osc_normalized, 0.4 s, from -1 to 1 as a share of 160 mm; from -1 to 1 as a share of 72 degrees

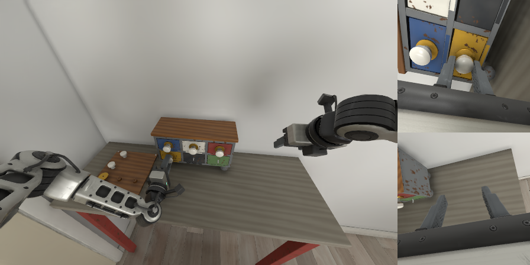R 471 -215 236, 57 2 -82, 5 -100 0, 62. L 477 201 79, 100 5 0, 0 -1 -100, 30. Base. Camera 124 14 527, 78 12 -62, 16 -99 0

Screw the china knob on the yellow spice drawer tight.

[0.000, 0.000, 0.000, 0.000, 0.000, 0.000, -0.14, -0.001, 0.006, 0.001, 0.348, 0.012, -0.003, 0.57, 0.000, 0.000, 0.000]
